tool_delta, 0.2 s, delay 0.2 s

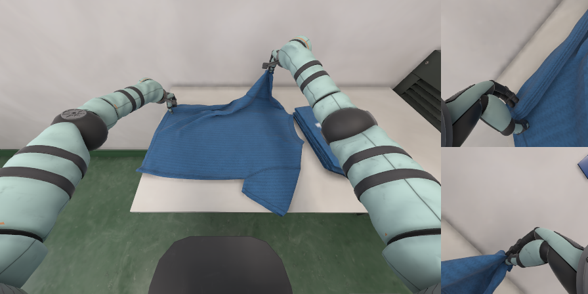R 224 333 656, 2 93 37, 4 -37 93, 0, tips 13 34 106, 18 43 106, 3 40 106. L -239 497 588, 0 100 4, -8 4 -100, 36, tips 12 -15 104, 18 -63 105, 3 -64 105. Base. Head 0 45. Camera 518, 0 82 58, 100 0 0

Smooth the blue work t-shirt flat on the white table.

R500500500t507545469i496471482m502484489 L500502499500500500501t500500500i500500500m500500500 B500500500 E500499
